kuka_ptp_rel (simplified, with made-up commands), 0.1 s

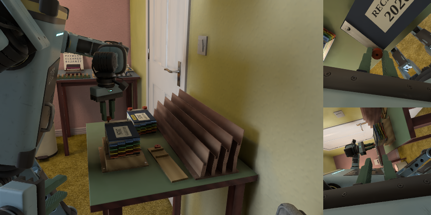R joints 44 109 -107 115 19 68 -81, 141 -384 161, 44 88 -16, -7 -15 -99, 24. L joints 90 24 -93 133 -106 92 48, 263 62 142, 0 0 -100, -87 -49 0, 23. Torso joints 487. Base. Camera 224 -837 470, 25 92 -31, 96 -26 2

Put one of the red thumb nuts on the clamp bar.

L: PTP_REL {A1 -1.09, A2 0.05, A3 0.84, A4 -0.06, A5 -0.46, A6 0.92, A7 8.39}
L: GRIP(18.8)
